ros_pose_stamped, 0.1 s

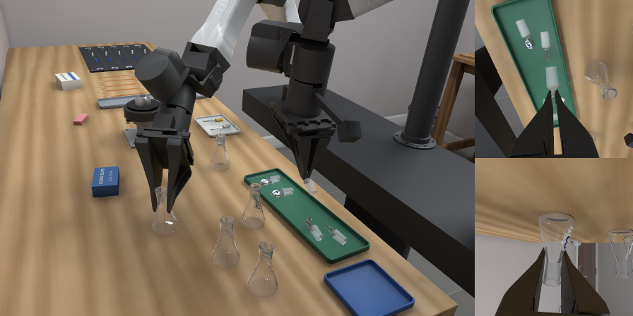R 525 23 47, 44 72 -54, -84 54 3, 20. L 307 93 102, -1 -11 -99, 100 -9 0, 5. Camera 653 541 417, -39 -79 -47, -91 42 4
right_pose: {position: {x: 0.5247, y: 0.0233, z: 0.0475}, orientation: {x: -0.415, y: 0.772, z: 0.244, w: 0.414}}
right_gripper: {position: 0.0202}
left_pose: {position: {x: 0.3071, y: 0.0933, z: 0.1018}, orientation: {x: 0.737, y: 0.674, z: -0.038, w: 0.037}}
left_gripper: {position: 0.0046}

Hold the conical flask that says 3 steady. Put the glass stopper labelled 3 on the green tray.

right_pose: {position: {x: 0.5246, y: 0.0231, z: 0.0474}, orientation: {x: -0.415, y: 0.773, z: 0.244, w: 0.414}}
right_gripper: {position: 0.0163}
left_pose: {position: {x: 0.2853, y: 0.0847, z: 0.0865}, orientation: {x: 0.746, y: 0.666, z: 0.003, w: 0.005}}
left_gripper: {position: 0.0000}
